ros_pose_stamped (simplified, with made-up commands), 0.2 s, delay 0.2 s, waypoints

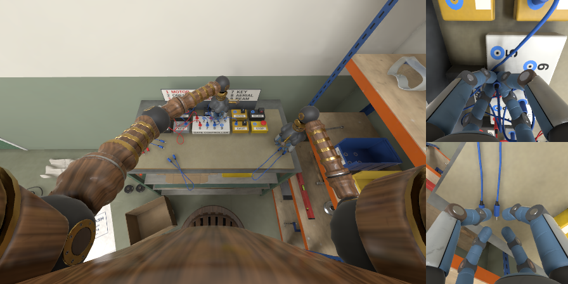R 560 -441 91, 0 0 -100, 100 -4 0, 33, tips 0 -27 178, 27 0 179, 0 26 179, -27 0 179. L 790 -39 84, 4 5 -100, -70 -71 -6, 6, tips 0 13 179, 13 -1 179, 0 -13 179, -13 -1 179. Base. Head 0 60. Camera 106 -4 918, 50 0 -87, 0 -100 0
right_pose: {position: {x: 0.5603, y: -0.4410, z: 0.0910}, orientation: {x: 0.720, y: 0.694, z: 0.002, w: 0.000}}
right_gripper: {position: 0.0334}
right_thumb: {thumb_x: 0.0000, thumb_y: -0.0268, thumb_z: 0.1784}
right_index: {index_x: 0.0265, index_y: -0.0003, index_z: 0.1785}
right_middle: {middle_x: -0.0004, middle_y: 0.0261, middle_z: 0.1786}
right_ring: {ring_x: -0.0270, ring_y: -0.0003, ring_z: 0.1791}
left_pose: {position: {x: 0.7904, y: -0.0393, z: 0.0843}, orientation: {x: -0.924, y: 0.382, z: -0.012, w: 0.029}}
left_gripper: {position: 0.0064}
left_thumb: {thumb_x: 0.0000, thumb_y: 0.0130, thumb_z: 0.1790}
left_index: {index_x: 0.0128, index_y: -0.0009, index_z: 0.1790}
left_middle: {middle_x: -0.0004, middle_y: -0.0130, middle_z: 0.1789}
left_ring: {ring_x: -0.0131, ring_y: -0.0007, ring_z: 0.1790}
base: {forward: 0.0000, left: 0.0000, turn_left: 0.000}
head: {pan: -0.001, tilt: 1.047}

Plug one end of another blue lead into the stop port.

right_pose: {position: {x: 0.5441, y: -0.4233, z: 0.0442}, orientation: {x: 0.717, y: 0.697, z: 0.002, w: 0.001}}
right_gripper: {position: 0.0324}
right_thumb: {thumb_x: 0.0000, thumb_y: -0.0259, thumb_z: 0.1774}
right_index: {index_x: 0.0266, index_y: -0.0003, index_z: 0.1785}
right_middle: {middle_x: 0.0000, middle_y: 0.0260, middle_z: 0.1785}
right_ring: {ring_x: -0.0269, ring_y: 0.0004, ring_z: 0.1787}
left_pose: {position: {x: 0.7907, y: -0.0395, z: 0.0853}, orientation: {x: -0.923, y: 0.384, z: -0.012, w: 0.026}}
left_gripper: {position: 0.0000}
left_thumb: {thumb_x: 0.0000, thumb_y: -0.0194, thumb_z: 0.1550}
left_index: {index_x: -0.0329, index_y: 0.0004, index_z: 0.1398}
left_middle: {middle_x: -0.0003, middle_y: 0.0320, middle_z: 0.1405}
left_ring: {ring_x: 0.0312, ring_y: 0.0004, ring_z: 0.1408}
base: {forward: 0.0001, left: -0.0004, turn_left: 0.001}
head: {pan: 0.001, tilt: 1.048}
